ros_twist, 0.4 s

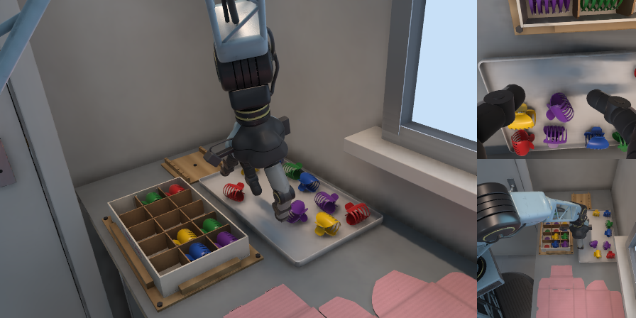R 658 -94 92, 15 -3 -99, 57 82 6, 69, tips 0 -47 176, 30 122 159, 0 45 178, -30 123 159. Base. Camera 47 -392 527, 77 45 -46, 47 -88 -8

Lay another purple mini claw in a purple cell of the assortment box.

twist: {linear: {x: 0.225, y: -0.125, z: -0.023}, angular: {x: -0.41, y: -0.33, z: -0.27}}
gripper: {position: 0.070}
thumb: {thumb_x: 0.000, thumb_y: 0.000, thumb_z: 0.000}
index: {index_x: 0.000, index_y: 0.005, index_z: -0.005}
middle: {middle_x: 0.000, middle_y: 0.000, middle_z: 0.000}
ring: {ring_x: 0.000, ring_y: 0.000, ring_z: 0.000}
cmd_vel: {linear: {x: 0.000, y: 0.000}, angular: {z: 0.000}}
